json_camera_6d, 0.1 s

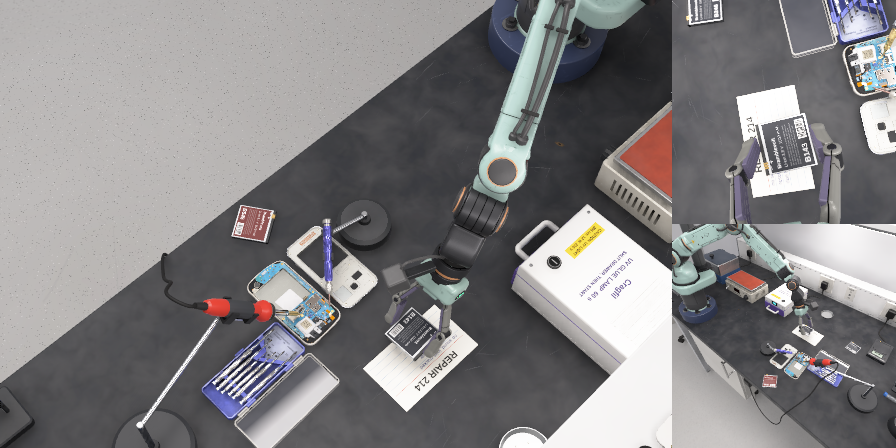R 94 127 1162, -30 71 64, -72 -61 33, 49. Camera 1125, -1 -50 -87
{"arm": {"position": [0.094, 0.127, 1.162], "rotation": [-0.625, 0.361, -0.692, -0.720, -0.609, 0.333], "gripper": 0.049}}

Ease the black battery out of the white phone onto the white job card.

{"arm": {"position": [0.104, 0.149, 1.176], "rotation": [-0.620, 0.361, -0.697, -0.727, -0.600, 0.335], "gripper": 0.046}}
